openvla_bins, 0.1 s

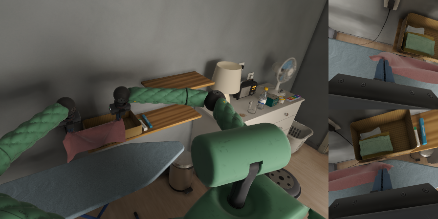R -273 46 1262, -25 59 77, 85 -24 46, 2. L -508 109 1142, -24 60 77, 85 -25 46, 2. Base. Camera 975, 4 -85 -53

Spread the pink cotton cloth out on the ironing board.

128 128 128 128 128 128 2 128 128 128 128 128 128 0 128 128 128
